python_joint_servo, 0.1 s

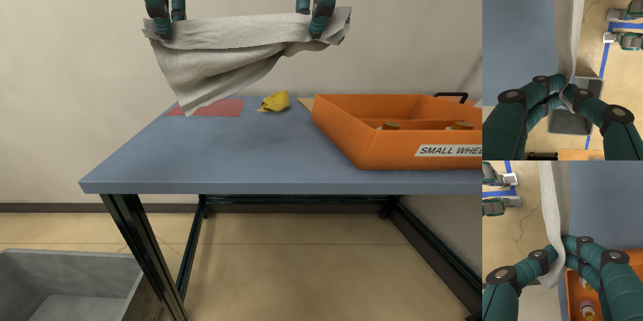R joints 105 48 -72 90 103 -96 67, 478 -93 227, 3 0 -100, 100 -3 3, 0, tips 0 -12 146, 12 5 147, -12 6 147. L joints 101 47 -65 89 -81 101 -117, 481 94 227, 2 0 -100, -100 3 -2, 0, tips 0 9 147, 12 -5 148, -12 -5 147. Torso joints 482. Base. Head 0 32. Camera 198 -1 199, 85 0 -53, 0 -100 0
right.servo_j([1.833, 0.846, -1.252, 1.573, 1.790, -1.674, 1.166])
right.gripper.move(0.000)
right.move_thumb(0.000, -0.012, 0.146)
right.move_index(0.012, 0.005, 0.147)
right.move_middle(-0.012, 0.006, 0.147)
left.servo_j([1.760, 0.815, -1.138, 1.547, -1.413, 1.758, -2.035])
left.gripper.move(0.000)
left.move_thumb(0.000, 0.009, 0.147)
left.move_index(0.012, -0.005, 0.148)
left.move_middle(-0.012, -0.005, 0.147)
torso.move(0.482)
base.move(0.000, 0.000, 0.000)
head.move(-0.001, 0.560)

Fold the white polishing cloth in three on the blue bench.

right.servo_j([1.833, 0.847, -1.252, 1.572, 1.790, -1.674, 1.165])
right.move_thumb(0.000, -0.001, 0.141)
right.move_index(0.012, -0.004, 0.143)
right.move_middle(-0.012, -0.002, 0.143)
left.servo_j([1.760, 0.814, -1.138, 1.545, -1.413, 1.759, -2.036])
left.move_thumb(0.000, -0.004, 0.141)
left.move_index(0.012, 0.006, 0.143)
left.move_middle(-0.012, 0.004, 0.143)
head.move(0.001, 0.560)
